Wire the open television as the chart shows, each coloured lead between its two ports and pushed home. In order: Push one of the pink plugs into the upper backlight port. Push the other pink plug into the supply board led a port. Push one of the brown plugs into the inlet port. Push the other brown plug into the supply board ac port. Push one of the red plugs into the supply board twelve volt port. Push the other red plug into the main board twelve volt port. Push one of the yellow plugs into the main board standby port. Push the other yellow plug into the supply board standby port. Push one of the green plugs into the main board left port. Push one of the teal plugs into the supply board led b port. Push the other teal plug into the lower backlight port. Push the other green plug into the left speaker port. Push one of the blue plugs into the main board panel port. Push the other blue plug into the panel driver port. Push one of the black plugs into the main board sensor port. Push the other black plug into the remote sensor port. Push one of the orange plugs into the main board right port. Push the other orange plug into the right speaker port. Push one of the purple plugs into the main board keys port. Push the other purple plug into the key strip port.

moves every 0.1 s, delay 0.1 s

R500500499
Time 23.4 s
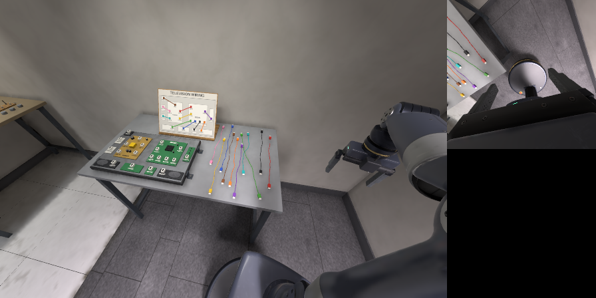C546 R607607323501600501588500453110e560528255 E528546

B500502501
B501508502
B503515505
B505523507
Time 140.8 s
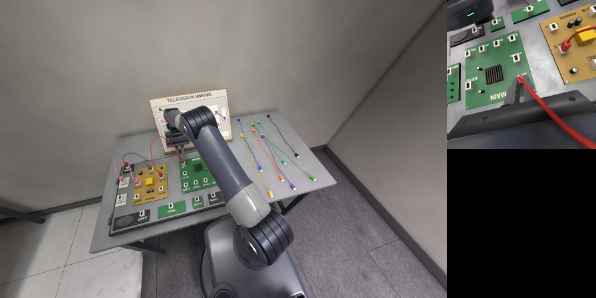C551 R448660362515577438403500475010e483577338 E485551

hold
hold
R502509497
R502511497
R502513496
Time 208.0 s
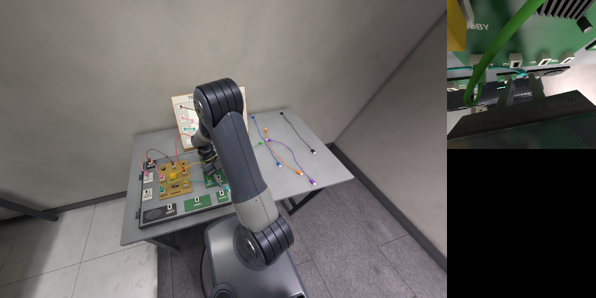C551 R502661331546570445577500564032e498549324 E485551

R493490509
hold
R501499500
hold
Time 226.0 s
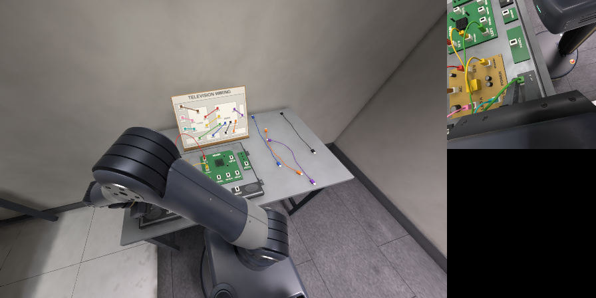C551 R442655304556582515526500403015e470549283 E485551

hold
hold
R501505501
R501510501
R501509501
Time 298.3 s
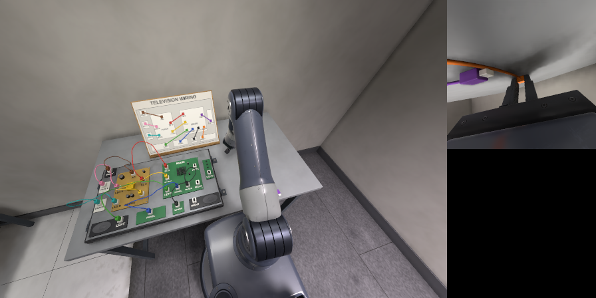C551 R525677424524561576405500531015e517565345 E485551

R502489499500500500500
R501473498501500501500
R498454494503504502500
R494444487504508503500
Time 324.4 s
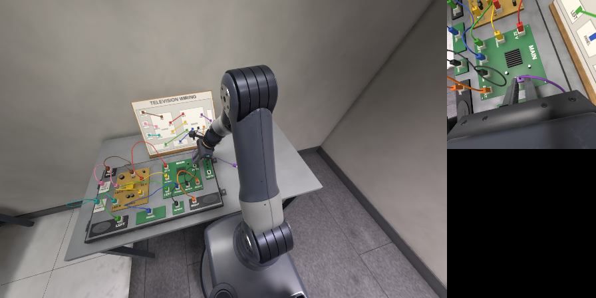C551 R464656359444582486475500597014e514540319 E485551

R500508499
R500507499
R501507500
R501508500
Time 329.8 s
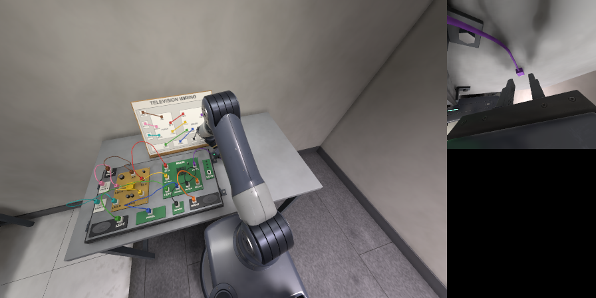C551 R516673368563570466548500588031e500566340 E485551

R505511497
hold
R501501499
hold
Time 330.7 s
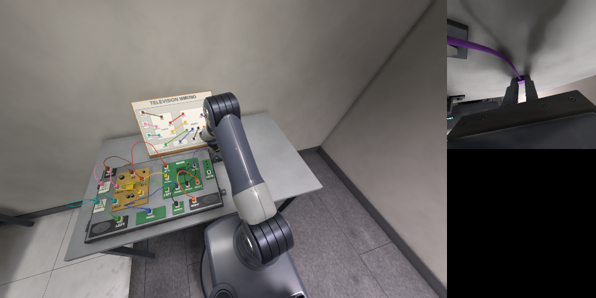C551 R518678367563570467547500588015e500568342 E485551

hold
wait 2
R500489498500500501500
R499476498501499503500
R497467497504496510500
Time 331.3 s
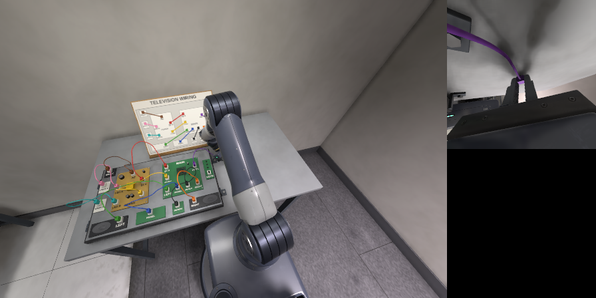C551 R518675367562571467547500588014e501566341 E485551

R495465497508492517500
R495467497509490520500
R494471496508489522500
R492475495507489523500
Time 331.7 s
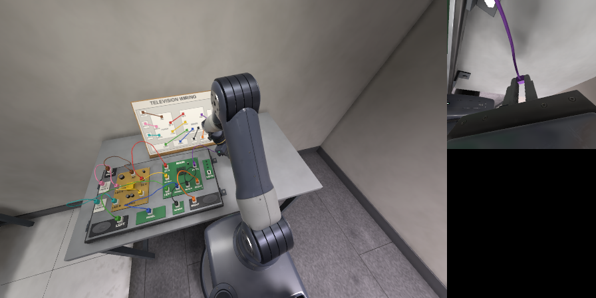C551 R515660366545588483535500594014e508547327 E485551

R490477494507489523500
R486479492506489524500
R482483490505489524500
R479488488503489524500
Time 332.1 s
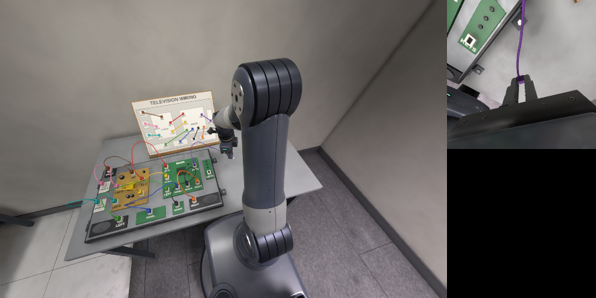C551 R510651363512599497518500598014e518534309 E485551

R478491487502488525500
R477494487501488525500
R476497486500489525500
R476498486499489525500
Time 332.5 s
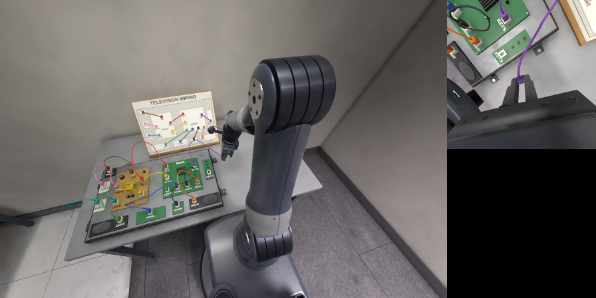C551 R500647357476597499500501600014e524529301 E485551

R476499486498488525500
R475500486497488525500
R475502487497489524500
R479510489497491520500
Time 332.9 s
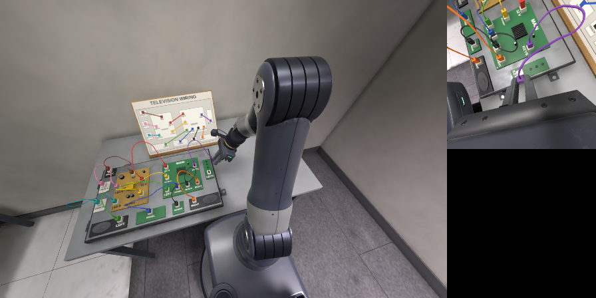C551 R489647351444582489483501598014e527531306 E485551

R485519491498494514500
R492519495499497507500
R498513497
R501506499
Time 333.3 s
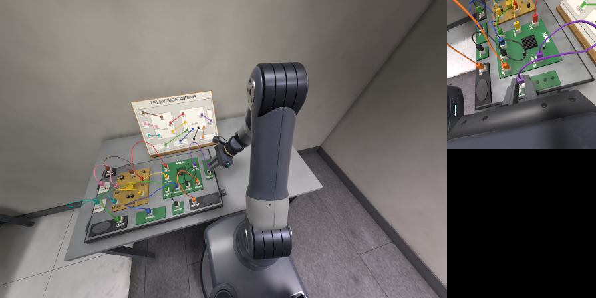C551 R483655348431570482475500597014e527538319 E485551

hold
hold
hold
R501505500
R501510500
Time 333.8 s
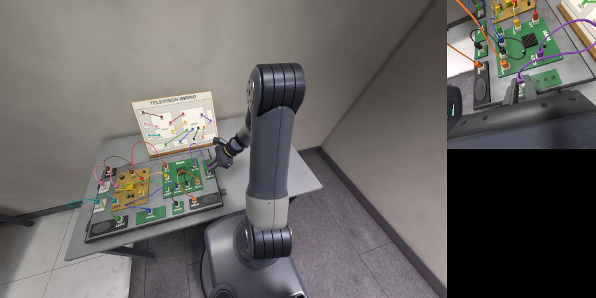C551 R483656348432571482475500597014e527539320 E485551

R501509500
R501507500
R501508499
R500509499
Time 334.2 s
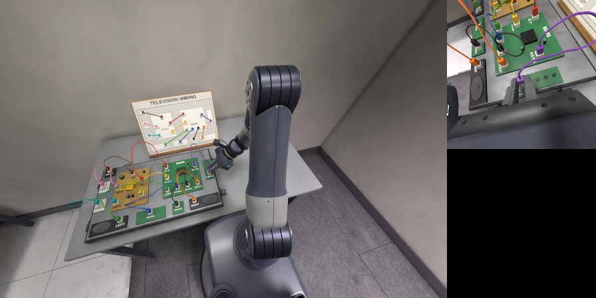C551 R483660348432571482475500597014e527541324 E485551

hold
R501505500
hold
hold
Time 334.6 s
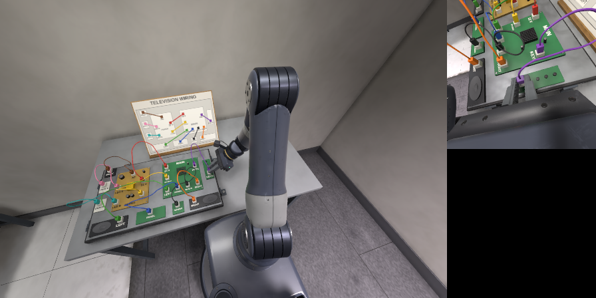C551 R483661348430570482475500597014e527543326 E485551

R499508499
R498511499
R498512499
R497511499
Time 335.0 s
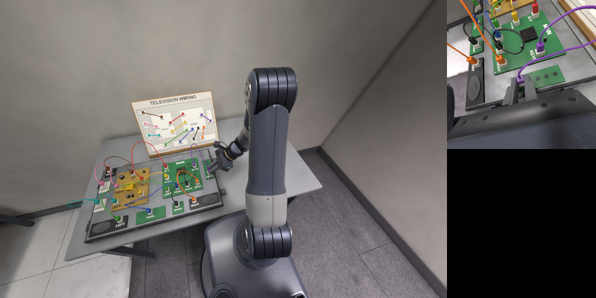C551 R483662348430570482475500597014e526543326 E485551

R497512499
R498511499
R499506499
R501501500
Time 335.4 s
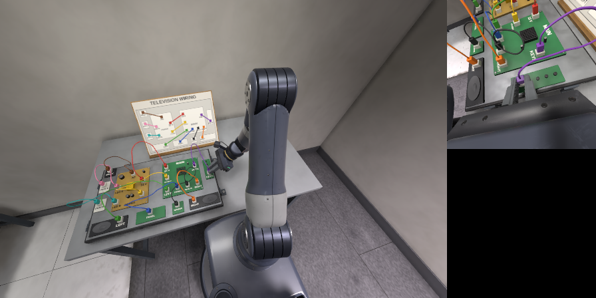C551 R483662349430569482475500597014e526544327 E485551

R501500500
hold
hold
R501500500500500500512
hold
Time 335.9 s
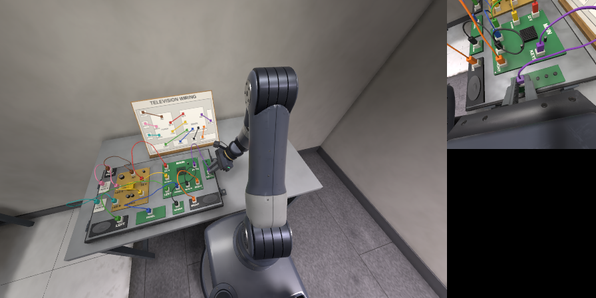C551 R483662348431570482475500597014e526543326 E485551

hold
R500499499
R504494500
R512485502
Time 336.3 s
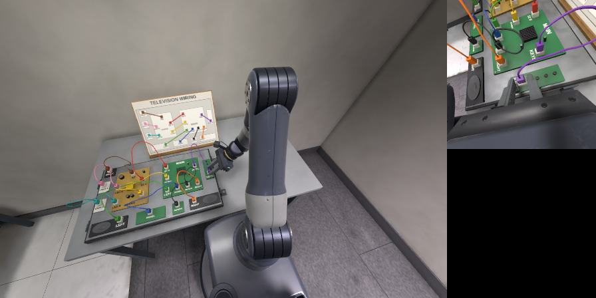C551 R483662348431570482475500597026e527543326 E485551

R518471504500500499505
R521456505500500498500
R518446504501499495500
R512443503502499491500
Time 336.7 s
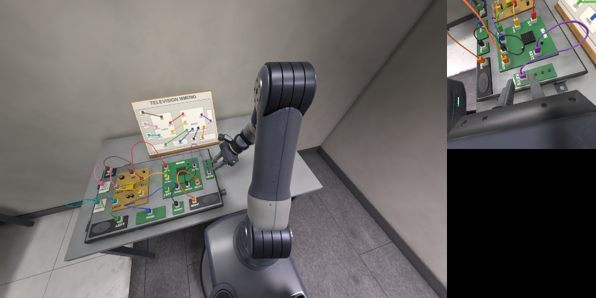C551 R490650350432571482475500597031e530536315 E485551

R503443501503500489500
R497443499503500489500
R490450497503500490500
R481460495502500492500
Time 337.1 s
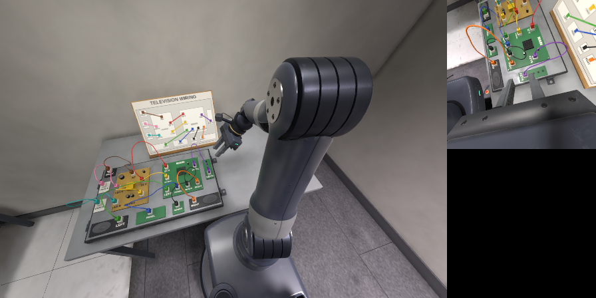C551 R493624351444582485475500597031e529527291 E485551

R478473494501499495500
R483486495
R491496498500500500500
R497499499
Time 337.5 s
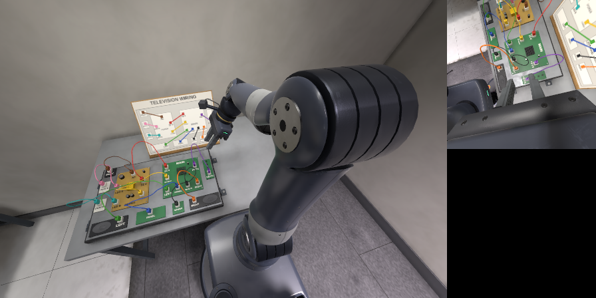C551 R485611349452587487474500597031e528525281 E485551

R500500500500500500500
hold
hold
hold
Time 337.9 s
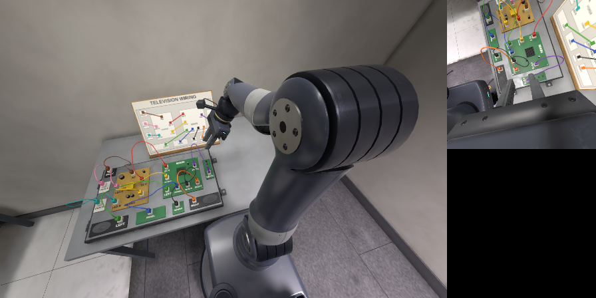C551 R484611348452587487474500597031e528525281 E485551

hold
hold
hold
hold
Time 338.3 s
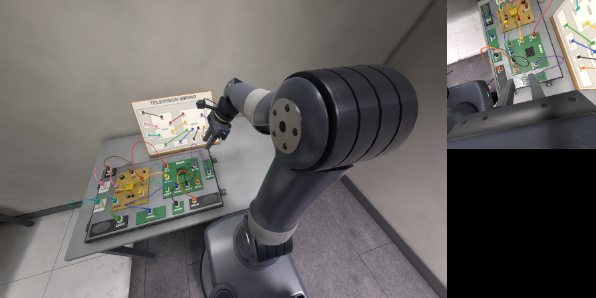C551 R484611348452587487474500597031e528525281 E485551

hold
hold
hold
hold
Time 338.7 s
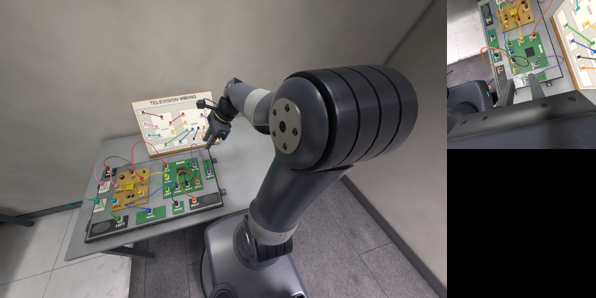C551 R484611348452587487474500597031e528525281 E485551

done
